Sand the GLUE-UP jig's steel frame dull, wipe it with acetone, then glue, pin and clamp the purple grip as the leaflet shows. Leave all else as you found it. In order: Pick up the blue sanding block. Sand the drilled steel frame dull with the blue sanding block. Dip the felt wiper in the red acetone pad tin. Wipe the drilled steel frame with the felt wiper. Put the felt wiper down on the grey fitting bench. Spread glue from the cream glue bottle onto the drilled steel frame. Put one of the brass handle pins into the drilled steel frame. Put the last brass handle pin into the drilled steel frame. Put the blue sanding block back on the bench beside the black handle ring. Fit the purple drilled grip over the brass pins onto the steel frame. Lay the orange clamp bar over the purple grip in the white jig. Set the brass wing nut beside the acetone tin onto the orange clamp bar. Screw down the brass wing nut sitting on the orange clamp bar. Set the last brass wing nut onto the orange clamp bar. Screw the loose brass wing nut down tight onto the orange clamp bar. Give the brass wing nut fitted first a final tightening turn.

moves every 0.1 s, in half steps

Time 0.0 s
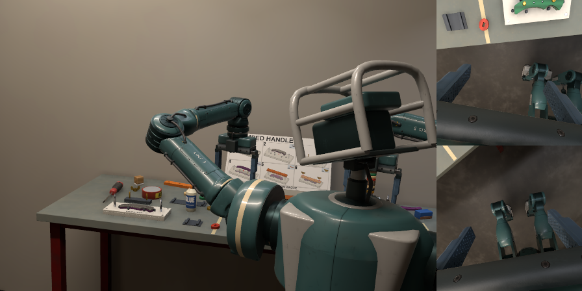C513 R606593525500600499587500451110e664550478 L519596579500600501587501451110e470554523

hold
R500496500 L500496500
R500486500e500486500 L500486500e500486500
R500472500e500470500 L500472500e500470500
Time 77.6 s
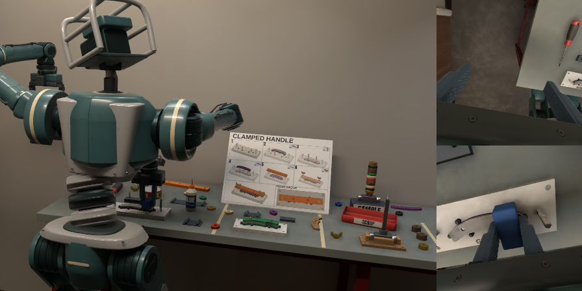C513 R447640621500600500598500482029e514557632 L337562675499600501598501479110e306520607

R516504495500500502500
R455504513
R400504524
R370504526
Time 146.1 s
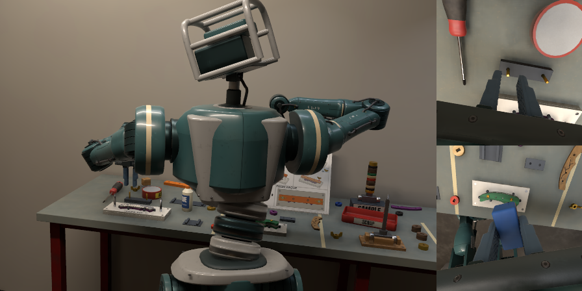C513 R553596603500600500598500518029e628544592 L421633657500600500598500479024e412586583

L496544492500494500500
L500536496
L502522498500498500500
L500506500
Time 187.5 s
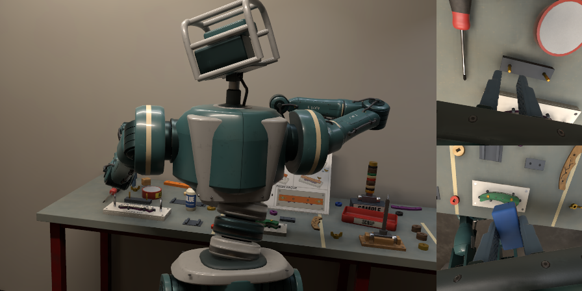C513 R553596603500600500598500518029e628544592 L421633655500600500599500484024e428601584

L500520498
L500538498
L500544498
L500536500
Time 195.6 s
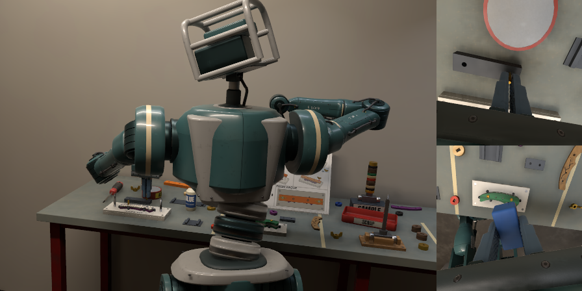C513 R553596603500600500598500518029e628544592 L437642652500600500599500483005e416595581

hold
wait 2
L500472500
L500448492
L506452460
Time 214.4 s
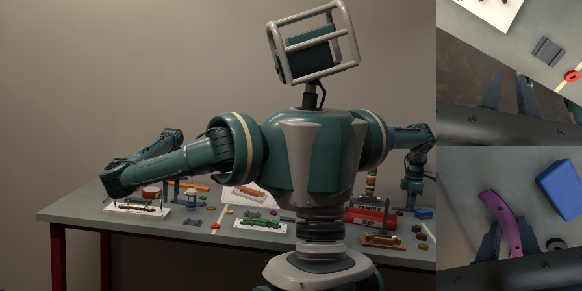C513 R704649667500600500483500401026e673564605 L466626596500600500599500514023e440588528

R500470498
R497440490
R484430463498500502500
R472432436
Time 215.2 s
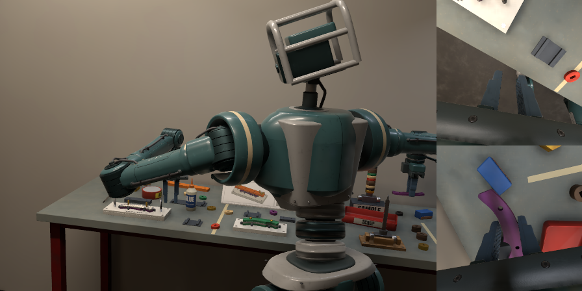C513 R693627648500600501483501401026e687563570 L466626596500600500599500514023e440588528

R402478434e506502438
R391490441e503506454
R387496451e502502472
R384500455e500498492
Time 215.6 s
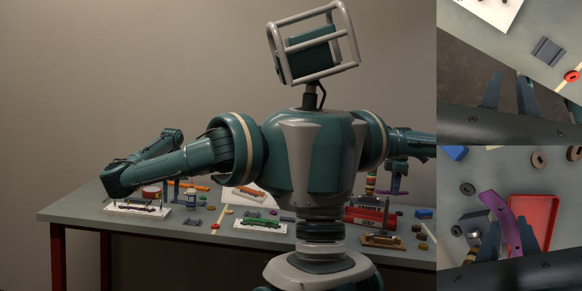C513 R668622633501600501484501401026e688563560 L466626596500600500599500514023e440588528

R382504461e502498506
R380506469e500498530
R395510506e496494570
R413516545e488494601
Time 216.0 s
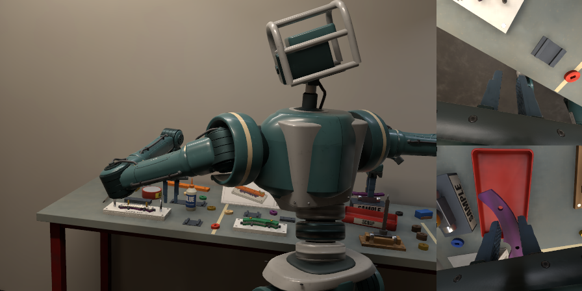C513 R646623627501600500484501401026e687562567 L466626596500600500599500514023e440588528

R444516565e482496597
R474514567
R491508542502500502500
hold
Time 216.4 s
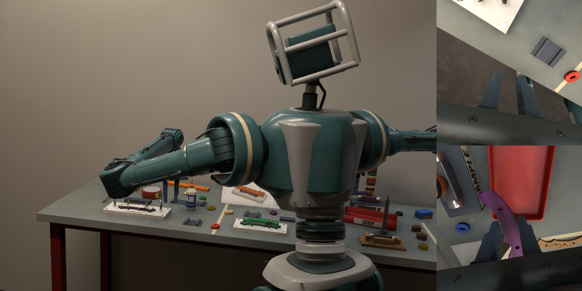C513 R636626641500600499483499401026e684561584 L466626596500600500599500514023e440588528

R500500500
hold
hold
B501502499
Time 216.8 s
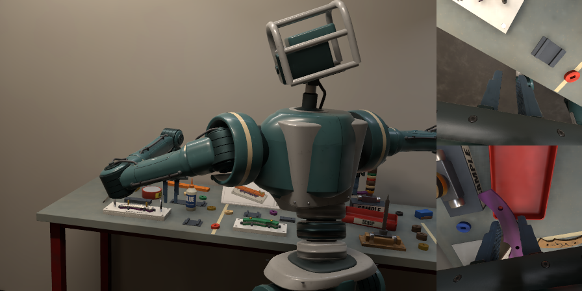C513 R636626641500600500483500401026e684561584 L466626596500600500599500514023e440588528

R500500500 B503504498
B505507497
B506510497
B508513495
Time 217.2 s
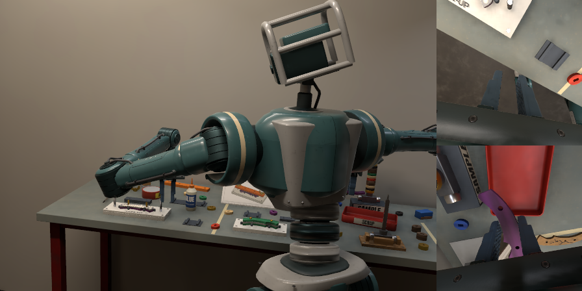C513 R633626640500600500483500402026e681561583 L463626598500600500599500513023e436588530

B510516494
B512518493
B514520492
B515523490
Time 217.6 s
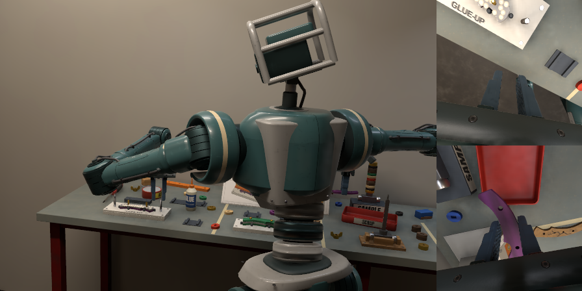C513 R625626640500600500480500402026e673561581 L455626601500600500599500511023e427588534

B517526489
B518528489
B519529489
B521531488
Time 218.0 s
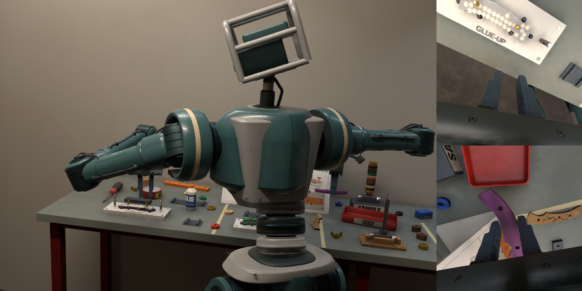C513 R614626639500600500477500403026e660561579 L442626607500600500600500507023e413588540

B522533487
B523535486
B524536485
B524536485
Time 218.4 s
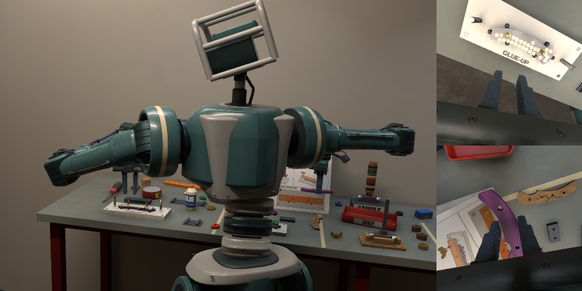C513 R601626639500600500472500404026e644561577 L427626614500600500600500503023e396588548

B525537485
B525538485
B525538485
B525538485
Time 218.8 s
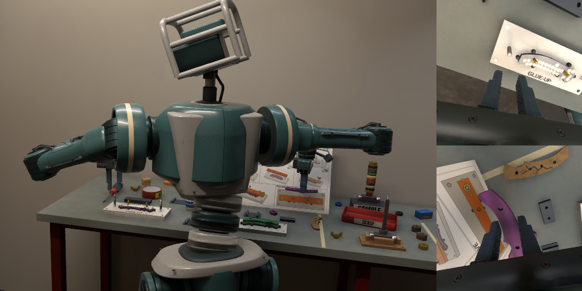C513 R586626639500600500468500405026e627561576 L411626623500600500600500498023e377588559

B525538485
B525538485
B525537485
B524536485
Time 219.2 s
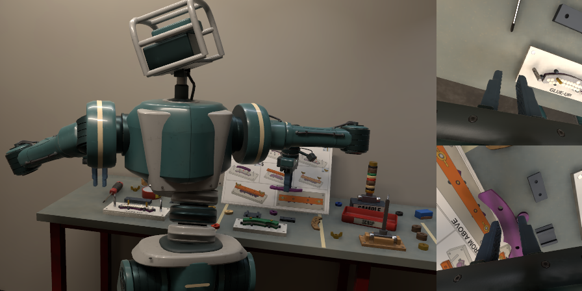C513 R571626641500600500464500407026e609561575 L396626632500600500600500493023e359588570

B523535486
B522534486
B522532487
B521530488
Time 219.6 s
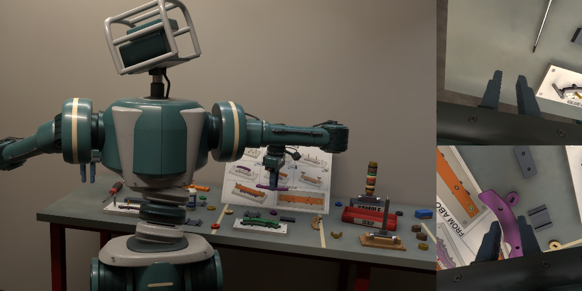C513 R558626642500600500460500409026e593561575 L383626641500600500599500489023e343588581

B519528489
B517527489
B516525490
B515523491
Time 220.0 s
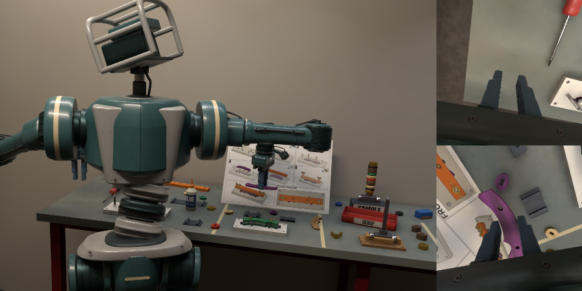C513 R550626644500600500457500410026e580561576 L375626648500600500599500486023e331588590

B513520492
B511517493
B509514495
B507511496
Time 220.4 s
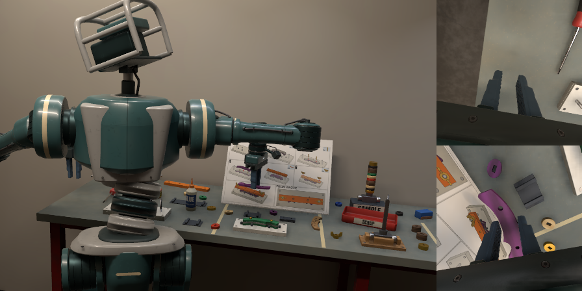C513 R543626645500600500455500411026e572561576 L368626653500600500599500484023e323588596

B505508496
B504505497
B502503499
hold
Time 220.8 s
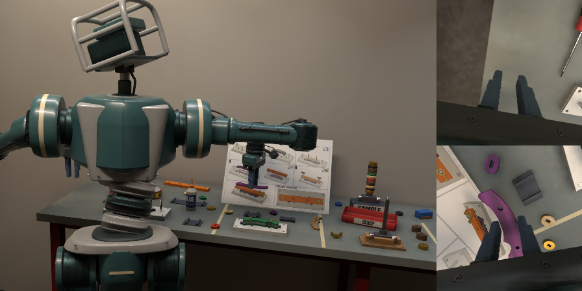C513 R541626646500600500454500411026e569561576 L366626655500600500599500483023e320588598

hold
hold
hold
R462486496500468500500
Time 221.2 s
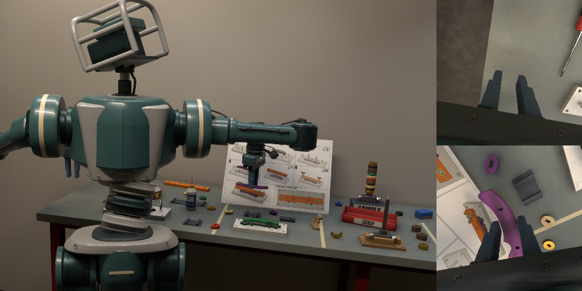C513 R540626645500600500457500410026e569561576 L366626655500600500599500483023e320588598

R422474491500434500500
R407468488500418498500
R403466488500414498500
R401466488498412500500
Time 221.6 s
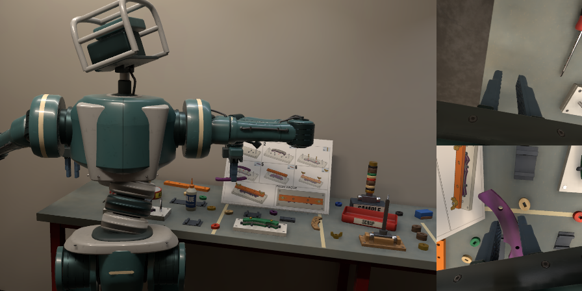C513 R519618643501600501520500402026e569560585 L366626655500600500599500483023e320588598

R401466488498414500500
R401470488500414500500
R401476488500414500500
R401484488498414500500e460480596
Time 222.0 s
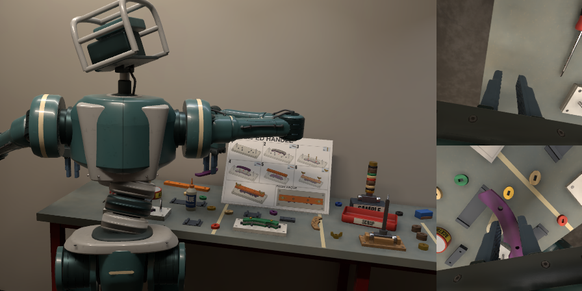C513 R499613640501600501571500430026e565559603 L366626655500600500599500483023e320588598

R401492488498412500500
R401502488500414500500
R401512488500414502500
R401522488500412502500e420494591
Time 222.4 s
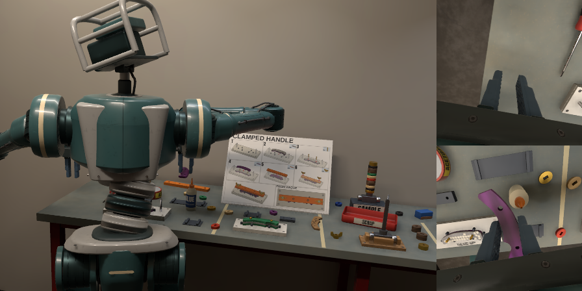C513 R474613637500600500600500499026e551555626 L366626655500600500599500483023e320588598

R400530490500414500500
R402536490500414500500
R403540488500414500500
R403540488500412500500
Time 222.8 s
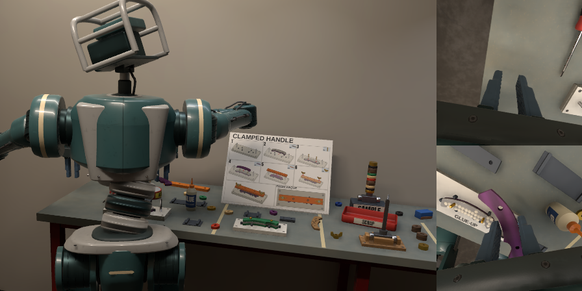C513 R452622635501600500579500562026e529557644 L366626655500600500599500483023e320588598

R403540488500414500500
R410538491500420502500e402518532
R422532491500430502500e415514521
R454518495502458500500e447508511
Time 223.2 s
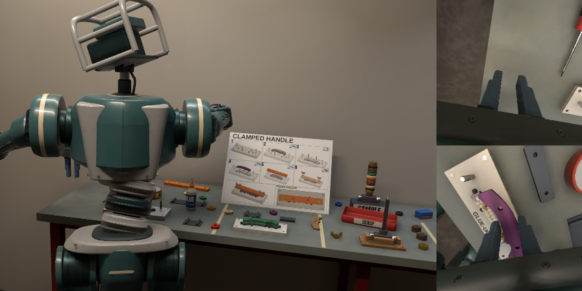C513 R434629632500600500533500594026e507562652 L366626655500600500599500483023e320588598

R486506499e482500503
R500500502500498502500
hold
hold
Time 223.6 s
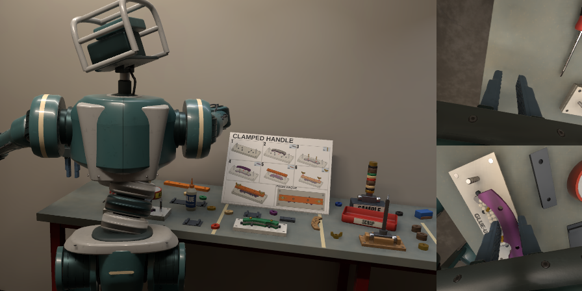C513 R433630633500600500530500595026e505562653 L366626655500600500599500483023e320588598

R501512480
R502524464
R502528462
R504526470500500502500
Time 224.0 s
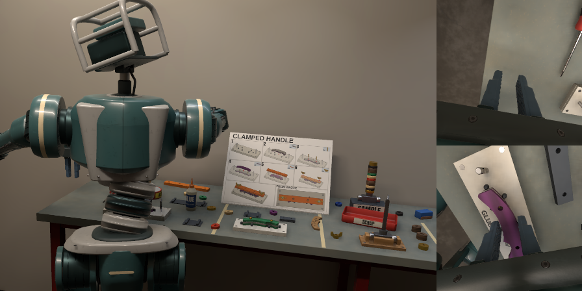C513 R434634627500600500531500595026e503565653 L366626655500600500599500483023e320588598

R503522484
R500518496
R498514500
R500510500
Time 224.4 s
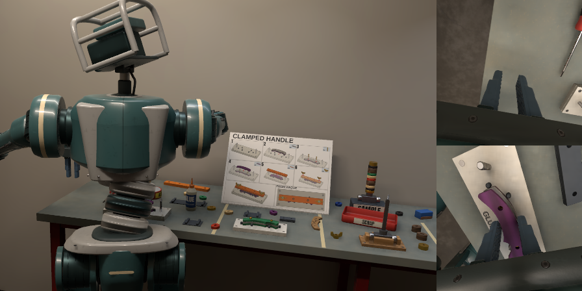C513 R434638624499600500531500595026e503567653 L366626655500600500599500483023e320588598

R500506500
hold
R500500500
hold
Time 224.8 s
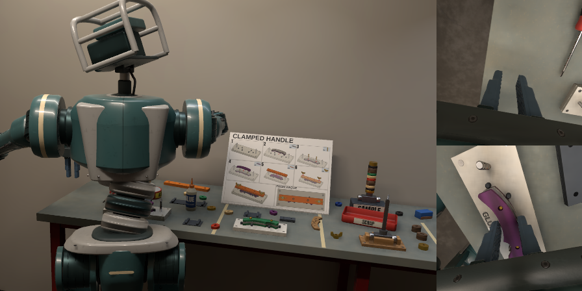C513 R434639624499600500531500595026e503568652 L366626655500600500599500483023e320588598

R500500500
R500508500
R500516500
R500518500
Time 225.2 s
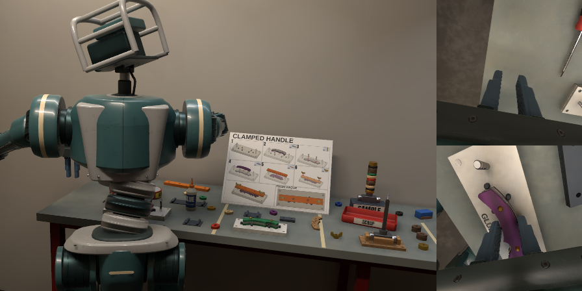C513 R434641624499600500531500595026e503569652 L366626655500600500599500483023e320588598

R500516500500500500518
R500510500
hold
hold
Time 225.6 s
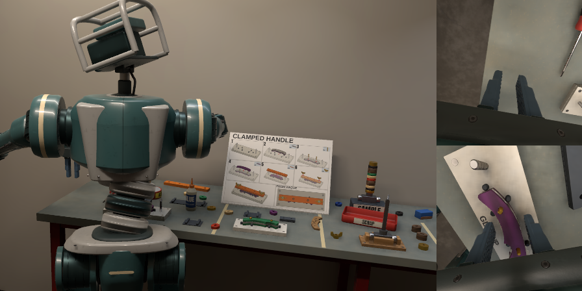C513 R434643624499600500531500595044e502570652 L366626655500600500599500483023e320588598

hold
hold
R502472502500504500500
R505448510500510500518
R516456533500536500500
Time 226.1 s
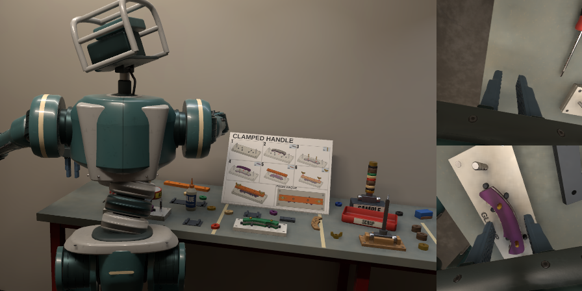C513 R434637625499600500534500594045e504567652 L366626655500600500599500483023e320588598

R529476558500562500500
R536488572500578500500
R540494575500582500500
R540496575500584500500
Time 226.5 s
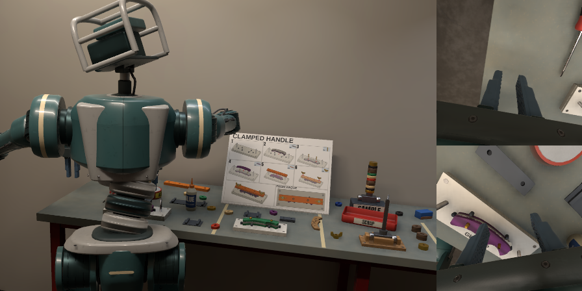C513 R442633640500600501578500562062e516565650 L366626655500600500599500483023e320588598

R539496577500586500500
R539494577500584502500
R539494577500584502500e535490486
R539496577500584500500
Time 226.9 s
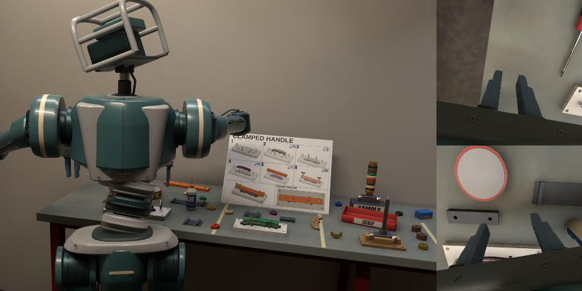C513 R451632657499600500600501500062e525564646 L366626655500600500599500483023e320588598

R537496576500582500500
R540494575500584500500
R540494575500584500500
R538496574500584500500
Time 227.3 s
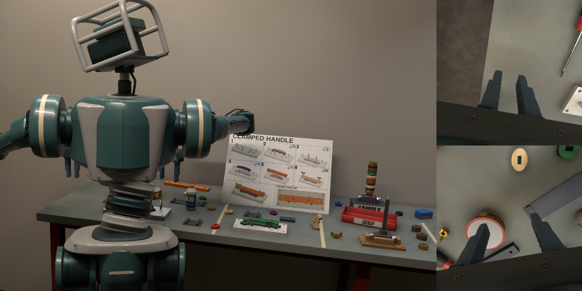C513 R458631672500600500584500446062e528564645 L366626655500600500599500483023e320588598

R538496574502584502500
R539494577502584500500
R539494577500584500500
R537494576500584500500
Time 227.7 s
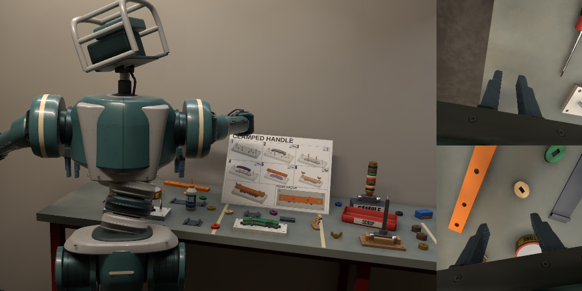C513 R468630691500600500526500404062e527565645 L366626655500600500599500483023e320588598

R538496574502584500500
R536496570502578500500
R532496562502568500500e477494509
R518498537502540500500
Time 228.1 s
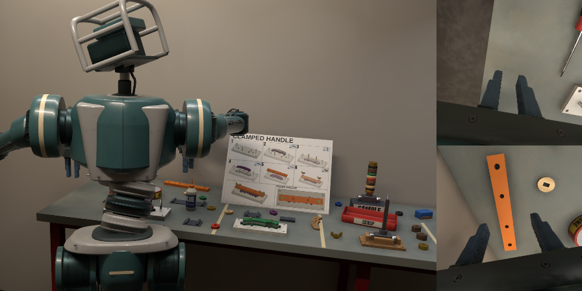C513 R476629706500600500467500406062e522565647 L366626655500600500599500483023e320588598

R505498512502514500500
hold
hold
R494524502500498500500
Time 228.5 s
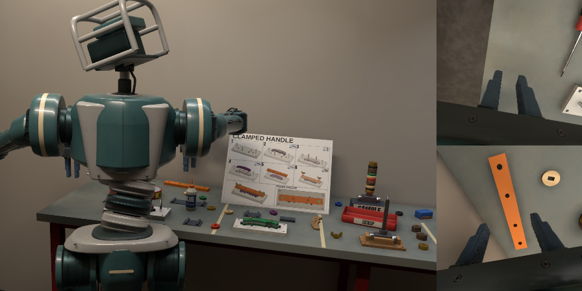C513 R477629708500600500461500408062e521564648 L366626655500600500599500483023e320588598

R488548503500496500483
R488554501
R492548502500498500500
R494544502
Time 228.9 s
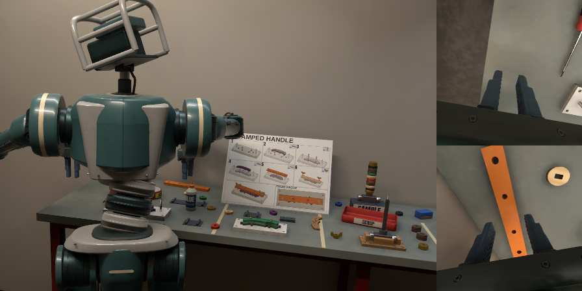C513 R474640708500600500463500407045e517569649 L366626655500600500599500483023e320588598

R498542502
R498538500
R500534498
R500520500
